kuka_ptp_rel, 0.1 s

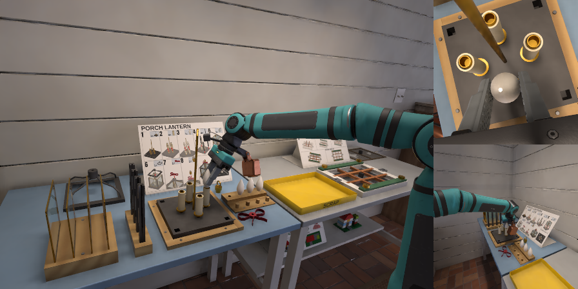R joints -7 1 103 29 64 106, 694 177 146, 17 46 -87, 94 -34 1, 31. Base. Camera 78 728 555, 69 -65 -31, -67 -74 7

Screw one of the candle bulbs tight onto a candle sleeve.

PTP_REL {A1 -0.67, A2 -0.55, A3 0.60, A4 -1.94, A5 -2.01, A6 5.71}
GRIP(25.9)
